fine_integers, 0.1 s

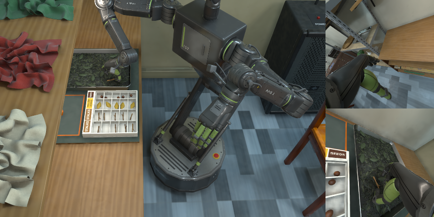R 352 -311 47, 1 -2 -100, 21 -98 3, 25, tips 16 19 107, 16 76 108, 6 43 74, -10 40 66, -21 39 59. L 463 375 385, 0 0 -100, -100 0 0, 96, tips 15 12 123, 21 -106 124, 4 -106 125, -13 -107 122, -28 -104 102. Base. Camera 1019 697 1231, -47 -44 -77, -72 69 5
35201,-31065,4718,30994,3300,127,2499,1635,1943,10737,1609,7552,10823,640,4332,7448,-953,3995,6560,-2094,3931,5948,46257,37492,38479,22210,-22198,-34,9600,1507,1198,12309,2108,-10566,12424,399,-10620,12530,-1253,-10689,12155,-2814,-10438,10222,0,0,0

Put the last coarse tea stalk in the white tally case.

35193,-30998,4749,30998,3295,135,1004,1735,3043,10637,1809,6352,10823,641,4332,7459,-955,3993,6564,-2073,3941,5951,46267,37544,38436,22208,-22193,-54,9600,1507,1198,12309,2108,-10566,12424,399,-10620,12530,-1253,-10689,12155,-2814,-10438,10222,2,22,-1
